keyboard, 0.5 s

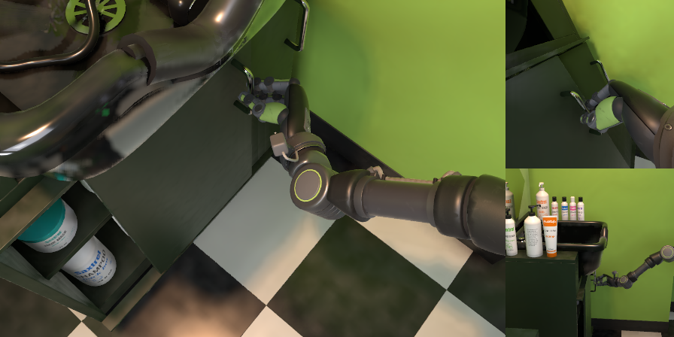R 0 702 429, -80 34 50, 53 0 85, 4, tips 16 36 113, 25 55 111, 6 56 114, -11 54 111, -28 77 99. Camera 1259, 0 92 39, 100 0 0

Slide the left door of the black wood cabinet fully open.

> d37 w44 x4 little 0 1 0
